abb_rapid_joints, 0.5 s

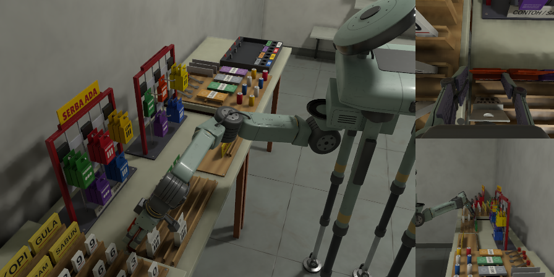R joints -19 105 -95 65 -105 91 -91, 745 485 843, 50 -6 -86, -11 -99 0, 61. Torso joints 527. Base. Camera 369 1159 1729, 18 -79 -59, -97 -23 0
MoveAbsJ [-18.8,104.8,-95.2,64.8,-104.8,91.2,-91.3], vmax, fine, tool0;
g_MoveTo 60.7;
Set_torso [527.3];
Set_base [0.0,0.0,0.0];

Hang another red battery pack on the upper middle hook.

MoveAbsJ [-18.6,104.1,-94.8,65.1,-105.2,91.2,-91.5], vmax, fine, tool0;
g_MoveTo 49.7;
